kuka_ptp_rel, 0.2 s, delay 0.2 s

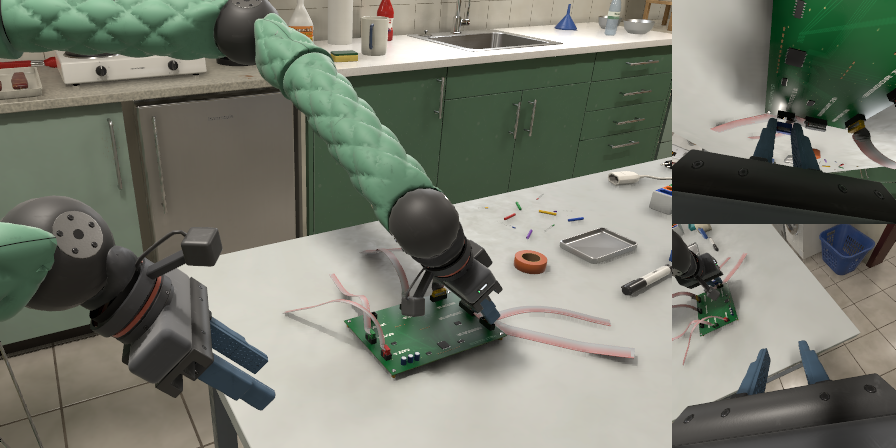R joints 96 65 -108 124 -133 47 -122, 763 -273 169, 66 24 -71, 34 -94 0, 41. L joints 90 15 -113 70 -121 71 -79, 1023 60 44, 49 33 -80, -55 83 1, 21. Torso joints 664. Camera 882 -697 536, -10 90 -43, 99 11 1

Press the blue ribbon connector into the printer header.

L: PTP_REL {A1 -0.56, A2 0.82, A3 1.75, A4 -0.51, A5 3.02, A6 -1.12, A7 -2.14}
L: GRIP(0.0)
